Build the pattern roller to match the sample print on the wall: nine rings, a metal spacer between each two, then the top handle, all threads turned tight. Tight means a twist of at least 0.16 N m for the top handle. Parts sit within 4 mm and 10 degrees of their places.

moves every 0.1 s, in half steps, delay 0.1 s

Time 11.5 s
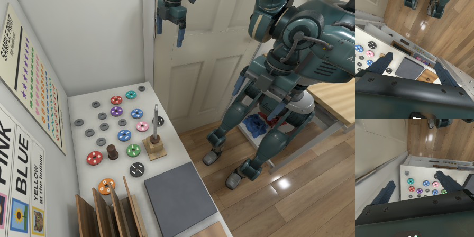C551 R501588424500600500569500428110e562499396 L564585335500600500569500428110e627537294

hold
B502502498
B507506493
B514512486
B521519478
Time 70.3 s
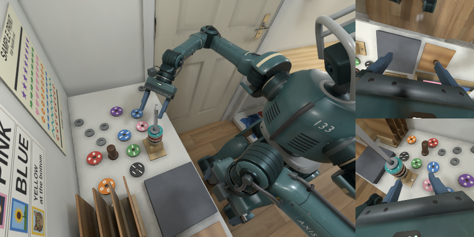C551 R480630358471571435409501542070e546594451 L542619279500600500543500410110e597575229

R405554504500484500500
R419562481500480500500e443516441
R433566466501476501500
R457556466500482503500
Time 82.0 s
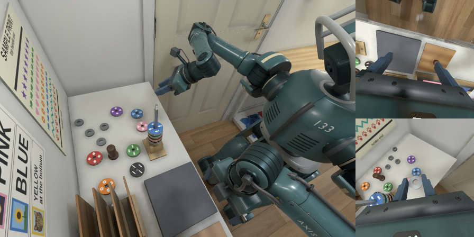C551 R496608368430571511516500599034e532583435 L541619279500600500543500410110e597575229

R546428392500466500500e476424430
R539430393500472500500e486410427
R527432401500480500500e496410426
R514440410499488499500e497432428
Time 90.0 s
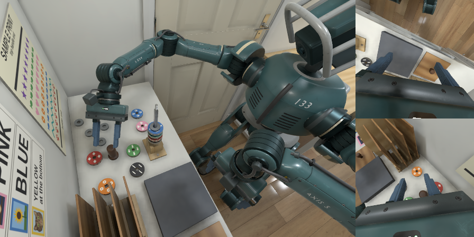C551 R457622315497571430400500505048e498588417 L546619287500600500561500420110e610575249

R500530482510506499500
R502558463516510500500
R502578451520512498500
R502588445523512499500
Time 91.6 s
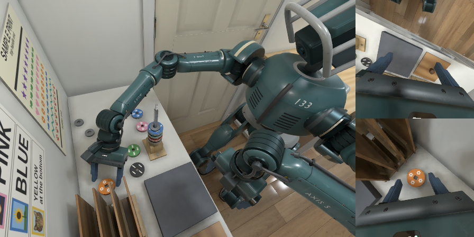C551 R456653295491584446401500517069e500596388 L546619287500600500561500420110e610575249

R495528486
R498518491500500500474
R499510496
hold
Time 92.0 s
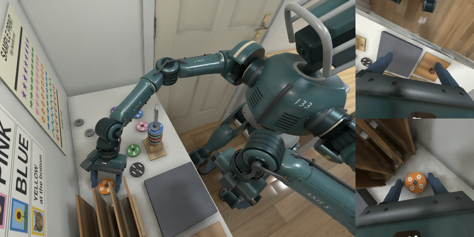C551 R455656294491584447401500516058e501599384 L546619287500600500561500420110e610575249

hold
hold
hold
R500496500
R500480503
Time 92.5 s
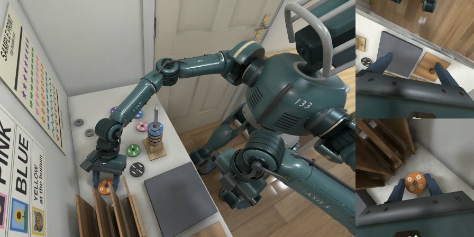C551 R455656293491584447401500516052e501599384 L546619287500600500561500420110e610575249

R502460509500502500500
R504432529
R508410549500502500500
R510398566500504500500
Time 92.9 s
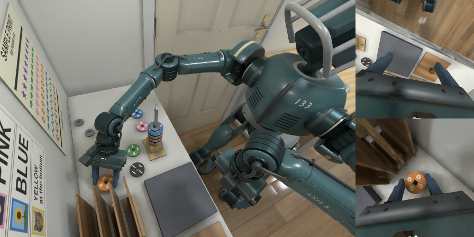C551 R456643299490584446402500518052e499591393 L546619287500600500561500420110e610575249

R513400572e495440582
R514400576501504499500
R516400576
R521398578501504499500
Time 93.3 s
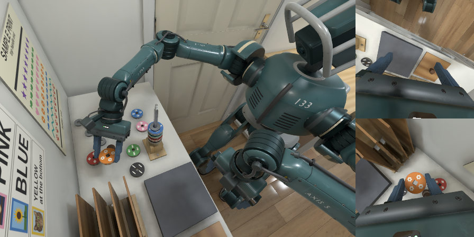C551 R459621315488584447402500521052e499580411 L546619287500600500561500420110e610575249

R522400576501504499500
R526398575500504500500
R532402573500506500500
R548408572501508499500
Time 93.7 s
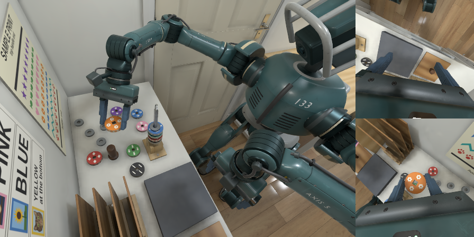C551 R465600331486584447403499525052e502573426 L546619287500600500561500420110e610575249

R565420568501508499500
R585442563501510499500e528486566
R600464556501510499500e530492564
R606486542501510499500
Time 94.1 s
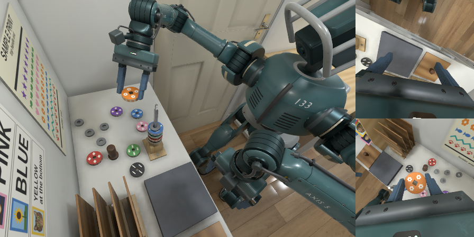C551 R479588343483584448405500531052e508570439 L546619287500600500561500420110e610575249

R600498529501510499500
R568504507500508500500
R535504491
R511502488500502497500
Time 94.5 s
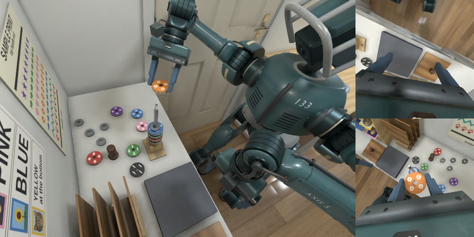C551 R497587347479584449407499537052e510570443 L546619287500600500561500420110e610575249

hold
hold
hold
R493502480
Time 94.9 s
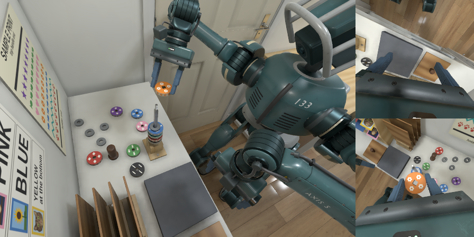C551 R497587346480584449407500538052e510570443 L546619287500600500561500420110e610575249

R486502459
R481506448501498501500
R481506448
R487510464
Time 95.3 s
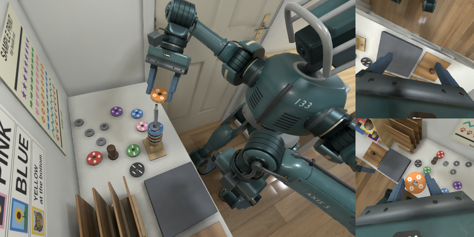C551 R494588336480584450407500537052e507567434 L546619287500600500561500420110e610575249

R493512480
R498518494e501498501
R499526499
R500540500
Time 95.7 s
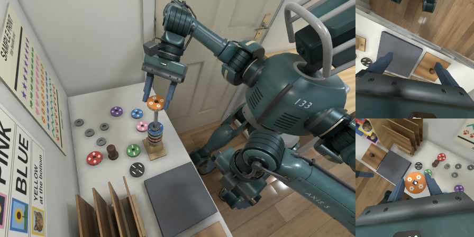C551 R493592334480584450407500537052e507567433 L546619287500600500560500420110e610575249

R499560501
R499574501
R500582500
R501578501
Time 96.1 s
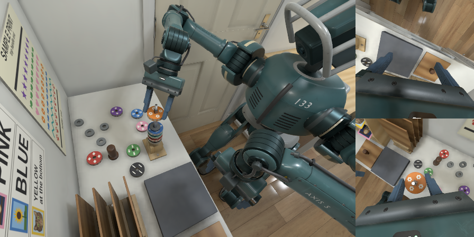C551 R493607334480584450407500537052e506573435 L546619287500600500561500420110e610575249

R501566501
R500548500
R500528500
R500512500
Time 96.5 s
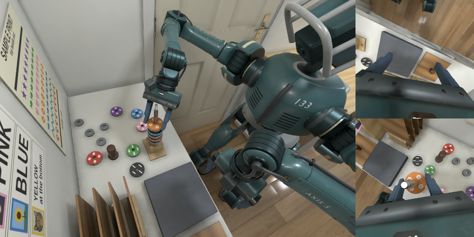C551 R493618334480584450407500537052e505577436 L546619287500600500561500420110e610575249

hold
hold
R500502500500500500510
R500502500500500500506
